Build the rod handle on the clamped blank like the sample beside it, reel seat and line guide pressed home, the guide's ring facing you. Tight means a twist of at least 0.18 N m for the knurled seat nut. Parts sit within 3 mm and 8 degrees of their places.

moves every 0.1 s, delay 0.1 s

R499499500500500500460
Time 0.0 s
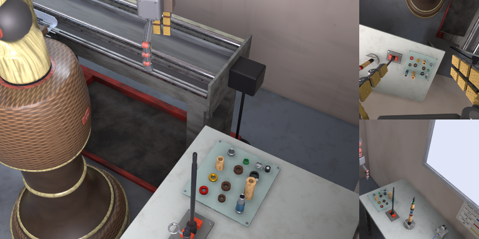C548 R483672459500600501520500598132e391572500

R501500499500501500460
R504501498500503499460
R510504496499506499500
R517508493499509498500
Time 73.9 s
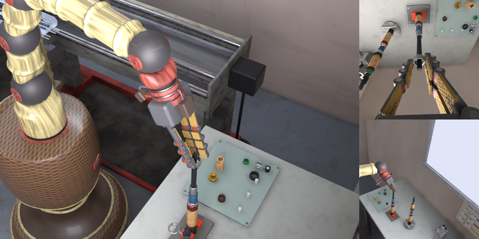C548 R506705401533592479553500585025e403642484

R499534501
R499527501
R498517502
R498510502
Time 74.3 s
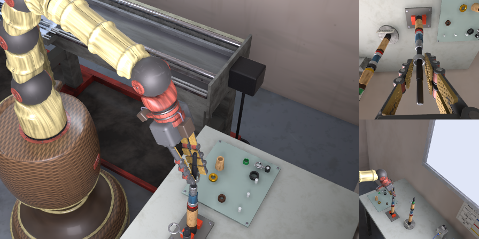C548 R506718401533592479553500585025e404643483

R499503501
hold
hold
hold
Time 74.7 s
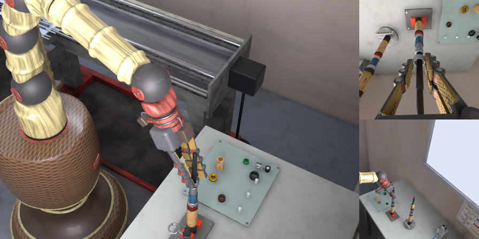C548 R506721401533592479553500585025e404643483

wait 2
R499498503
hold
R499498503
hold
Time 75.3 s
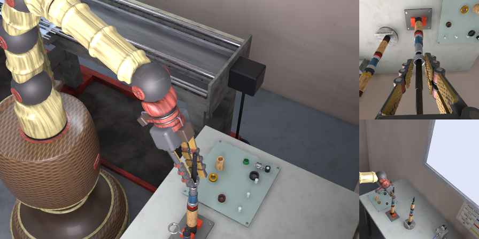C548 R506721401533592479553500585025e404643483

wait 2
R498501501
R498504501
R498508501
R498510501
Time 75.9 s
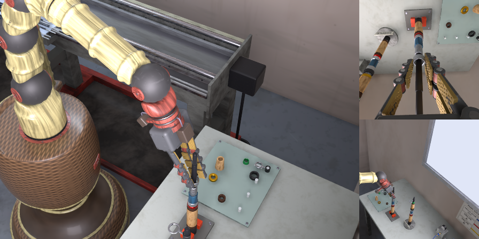C548 R505722401533592479553500585025e404643483

R499512501
R499513501
R499514502
R499514502
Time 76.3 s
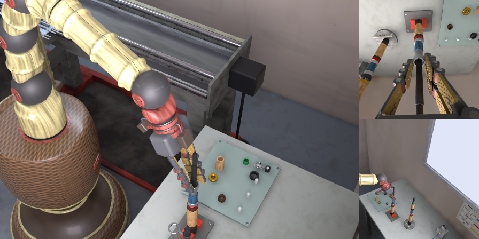C548 R505727401533592479553500585025e404643483

R499510502
R499507501500500500513
R499503501
hold
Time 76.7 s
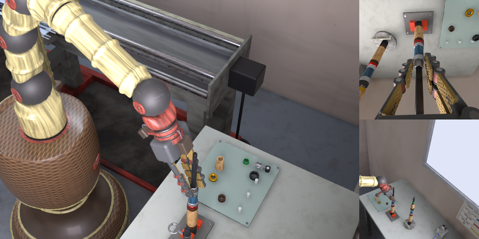C548 R505733401533592479553500585025e405644482

hold
hold
R499498501
hold
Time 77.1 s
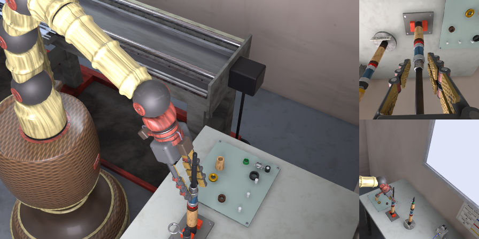C548 R505733401533592479553500585039e405644482

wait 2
R495499504500499500505
R490500507
R481501513
R477503518500501500500
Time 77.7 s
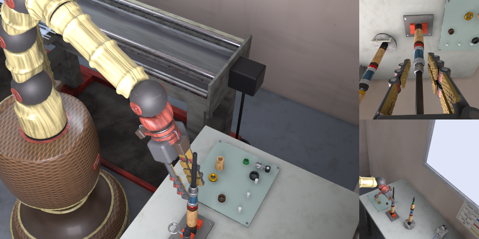C548 R503734403533592480552500585042e403644483

R486507521500505500500
R500511520500510500500
R515514518500515500500
R523515518500518500500
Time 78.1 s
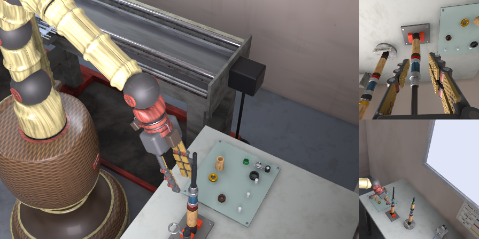C548 R500738411531592475563500578044e400642489

R527516519500520500500
R527517519500520499500
R527517519500520499500
R528517519500520499500
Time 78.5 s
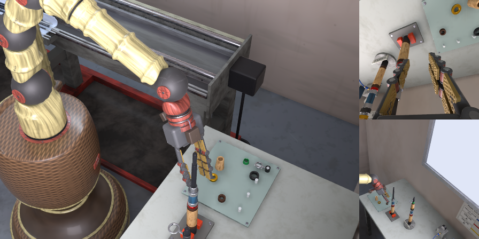C548 R510745418523592468580500560044e407644489

R529517519500520499500
R528518519501520499500
R528518519501520499500
R528517519500520499500
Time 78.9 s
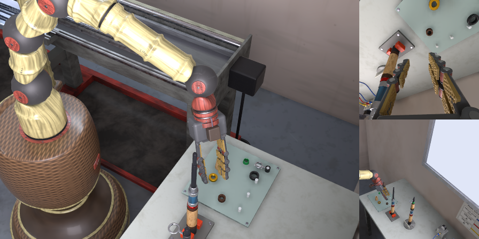C548 R522753426513592463594500535044e421650488

R528517519500519499500
R527517519500519499500
R527517519500520499500
R527518519500520499500
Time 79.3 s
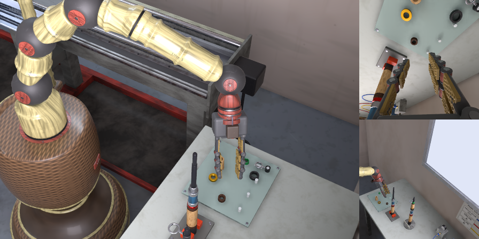C548 R536762434501592461600500503044e440661489

R528518519500519500500
R526517518500519500500
R519512513500520499500
R512508509500519499500
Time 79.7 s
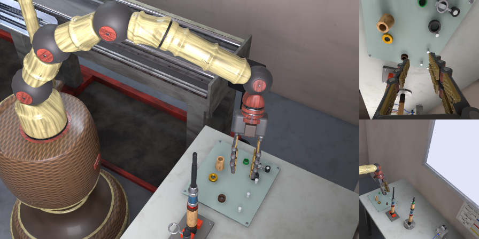C548 R546769441491592462598501479044e452671489

R513509511500513499500
R519516515500506499500
R521520516
R518518514
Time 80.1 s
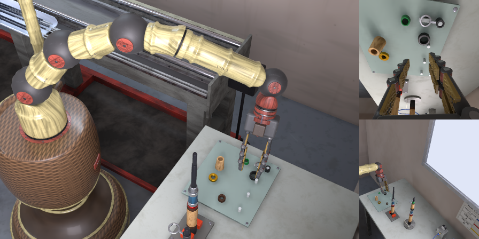C548 R553774446485592463593500463044e462681490

R511512509
R505506505
R501501502
R499500501
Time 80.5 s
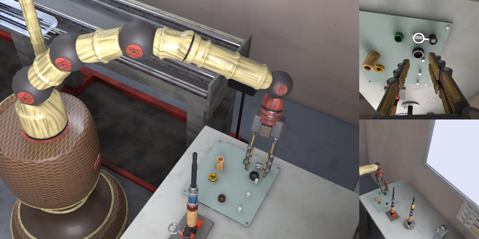C548 R558780450486592463593500463044e467687492

hold
hold
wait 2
R499498498
hold
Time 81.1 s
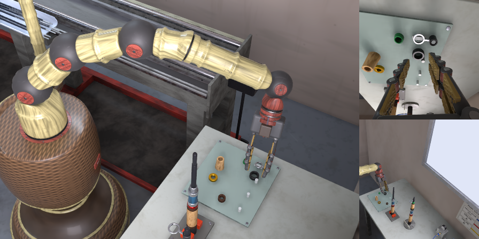C548 R558780450486592463593500463044e467687492

R498499498
R498499499
hold
hold
R499501500
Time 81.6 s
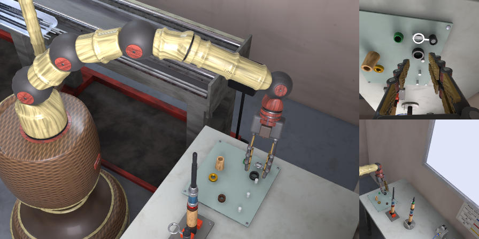C548 R558780450486592463593500463044e467687492

R498505500
R498509500
R498511500501500500478
R498509500
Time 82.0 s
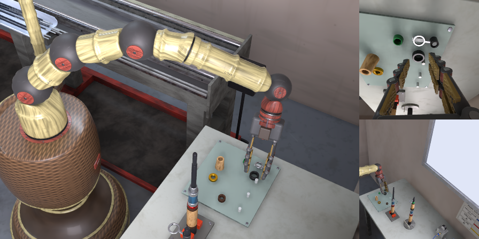C548 R558783450486592463593500463044e467688492

R498506499
hold
hold
hold
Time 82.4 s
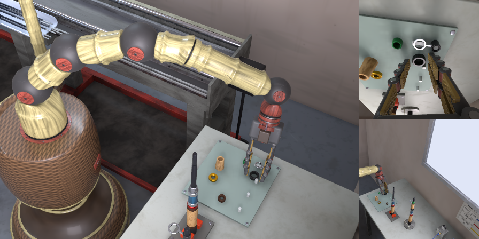C548 R557786450486592464593500463038e468689491

hold
hold
hold
R498494500500500500492
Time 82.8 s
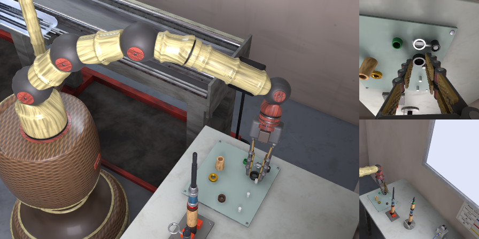C548 R557785450486592464593500463028e468689491

R498488500
R499476500
R498466499
R496454497
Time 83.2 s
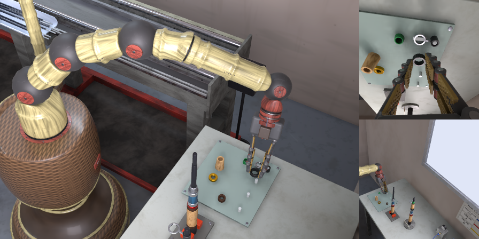C548 R557777450486592464593500463028e466686492

R493449494500499500500
R493460493500494500500
R493476493500488500500
R491480491500483501500
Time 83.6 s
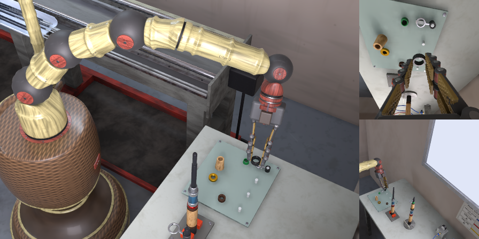C548 R555763448488592463595500469028e462679492

R489474489500480500500
R486470487500480500500
R485469487500480500500
R486469487500480500500
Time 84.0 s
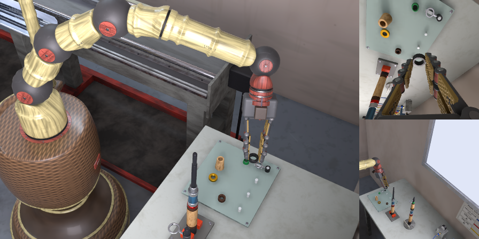C548 R551753443499592461600500496028e452669491

R486470487500480500500
R486470487500480501500
R486469487500481501500
R486469487500481500500
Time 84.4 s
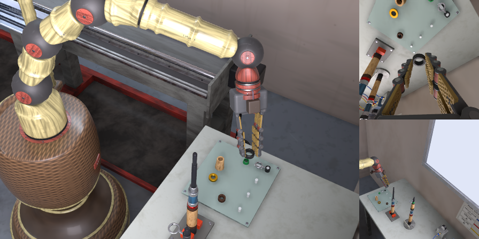C548 R546741438510592462597500525028e440659491

R486469487500480500500
R486469487499480500500
R486469488500480500500
R486470488500480501500
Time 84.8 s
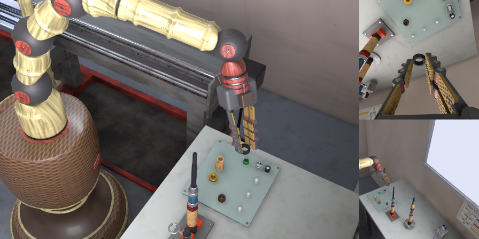C548 R540729433520592466586500551028e428652490

R486470487500480501500
R486470488500480500500
R486469488500480500500
R486469488500480500500
